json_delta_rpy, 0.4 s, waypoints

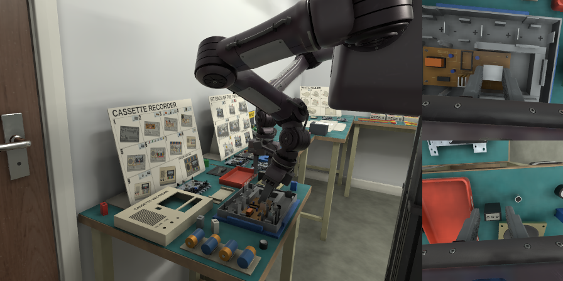R 366 -226 818, 0 0 -100, -100 -3 0, 40. L 288 -19 813, 34 0 -94, -1 -100 -1, 29. Base. Camera 63 758 1183, 46 -86 -24, -88 -48 3

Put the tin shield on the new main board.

{"right": {"position": {"x": 0.1, "y": -0.1, "z": 0.1}, "grip": 0.00}, "left": {"position": {"x": 0.5, "y": 0.5, "z": -1.6}, "rotation": {"roll": 0.1, "pitch": 0.0, "yaw": 0.0}, "grip": 0.36}}
